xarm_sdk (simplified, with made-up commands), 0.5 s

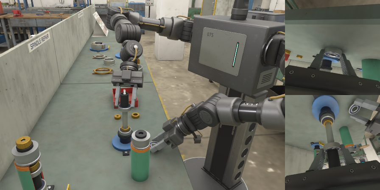R 592 -15 990, 45 54 -71, -77 63 0, 45. L 516 73 839, 50 -50 -71, 71 71 0, 45. Base. Camera 909 569 1353, -50 -75 -44, -84 55 2
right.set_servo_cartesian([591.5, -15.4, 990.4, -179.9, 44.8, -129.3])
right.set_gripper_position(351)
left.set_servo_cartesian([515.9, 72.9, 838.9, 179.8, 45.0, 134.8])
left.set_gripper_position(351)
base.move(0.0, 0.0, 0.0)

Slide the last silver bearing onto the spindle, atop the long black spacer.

right.set_servo_cartesian([591.8, -15.4, 952.4, -180.0, 44.6, -129.4])
right.set_gripper_position(276)
left.set_servo_cartesian([516.3, 72.6, 844.8, 179.9, 44.9, 134.9])
left.set_gripper_position(275)
base.move(0.1, 0.0, 0.0)
